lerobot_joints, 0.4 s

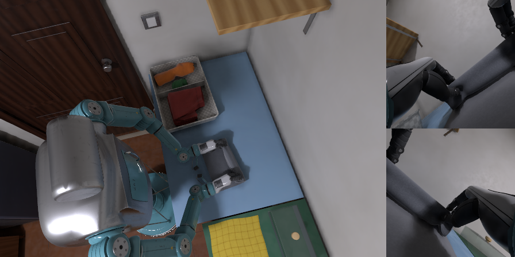R joints 35 17 -81 65 -73 -64 126, 560 -102 852, 84 1 -55, 55 0 84, 3, tips 18 34 124, 21 54 127, 1 50 127. L joints 36 14 -83 64 -70 -67 125, 554 77 854, 84 0 -55, -55 -1 -84, 7, tips 16 -29 124, 22 -52 126, 9 -50 128. Torso joints 382. Base. Camera 363 -256 2044, 5 37 -93, 95 -32 -7
{"right_j1.pos": 34.8, "right_j2.pos": 17.4, "right_j3.pos": -80.6, "right_j4.pos": 65.4, "right_j5.pos": -72.6, "right_j6.pos": -64.2, "right_j7.pos": 126.3, "right_grip.pos": 3, "right_thumb_x.pos": 18.3, "right_thumb_y.pos": 34.0, "right_thumb_z.pos": 124.4, "right_index_x.pos": 20.6, "right_index_y.pos": 54.1, "right_index_z.pos": 126.6, "right_middle_x.pos": 1.3, "right_middle_y.pos": 50.2, "right_middle_z.pos": 126.9, "left_j1.pos": 35.8, "left_j2.pos": 14.1, "left_j3.pos": -83.3, "left_j4.pos": 64.2, "left_j5.pos": -70.2, "left_j6.pos": -67.2, "left_j7.pos": 124.7, "left_grip.pos": 7, "left_thumb_x.pos": 16.4, "left_thumb_y.pos": -29.3, "left_thumb_z.pos": 124.1, "left_index_x.pos": 21.9, "left_index_y.pos": -51.8, "left_index_z.pos": 126.1, "left_middle_x.pos": 8.6, "left_middle_y.pos": -49.8, "left_middle_z.pos": 127.6, "t1.pos": 382.4, "forward.pos": 0.0, "left.pos": 0.0, "turn_left.pos": 0.0}

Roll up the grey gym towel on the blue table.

{"right_j1.pos": 33.7, "right_j2.pos": 17.1, "right_j3.pos": -80.9, "right_j4.pos": 65.2, "right_j5.pos": -74.3, "right_j6.pos": -66.4, "right_j7.pos": 126.7, "right_grip.pos": 0, "right_thumb_x.pos": 18.0, "right_thumb_y.pos": 61.1, "right_thumb_z.pos": 113.3, "right_index_x.pos": 19.3, "right_index_y.pos": 31.6, "right_index_z.pos": 116.5, "right_middle_x.pos": 4.5, "right_middle_y.pos": 38.6, "right_middle_z.pos": 120.4, "left_j1.pos": 34.8, "left_j2.pos": 13.8, "left_j3.pos": -83.8, "left_j4.pos": 63.5, "left_j5.pos": -71.9, "left_j6.pos": -69.2, "left_j7.pos": 125.2, "left_grip.pos": 0, "left_thumb_x.pos": 17.9, "left_thumb_y.pos": -56.6, "left_thumb_z.pos": 114.4, "left_index_x.pos": 18.7, "left_index_y.pos": -30.9, "left_index_z.pos": 116.4, "left_middle_x.pos": 4.9, "left_middle_y.pos": -38.2, "left_middle_z.pos": 120.7, "t1.pos": 382.3, "forward.pos": 0.1, "left.pos": 0.0, "turn_left.pos": 0.0}
